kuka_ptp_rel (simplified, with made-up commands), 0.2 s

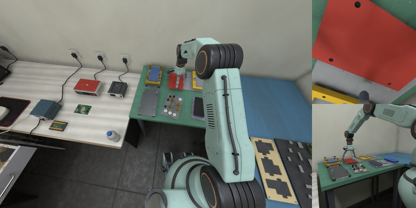R joints -4 50 67 -2 55 13, 616 38 866, 0 -2 -100, 99 -14 1, 142, tips 0 -83 146, 72 41 146, -72 42 146. Torso joints 271. Base. Camera 39 209 1503, 49 0 -87, -1 -100 0

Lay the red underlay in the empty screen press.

PTP_REL {A1 0.14, A2 -0.09, A3 0.12, A4 0.63, A5 -0.15, A6 -0.68}
